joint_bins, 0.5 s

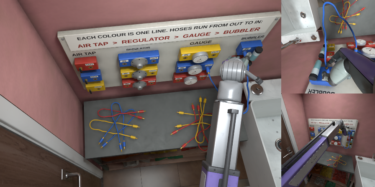R joints 23 109 179 -19 -67 -145, 732 -398 439, 58 -80 -13, 2 17 -98, 6, tips 16 30 121, 16 69 123, 7 33 72, -8 29 68, -17 30 59. Torso joints 686. Base. Camera 327 128 1277, 38 -9 -92, -24 -97 0

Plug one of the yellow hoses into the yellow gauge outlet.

127 138 103 129 118 125 29 128 128 128 128 126 128 128 130 135 128 129 133 128 129 134 128 128 128 128
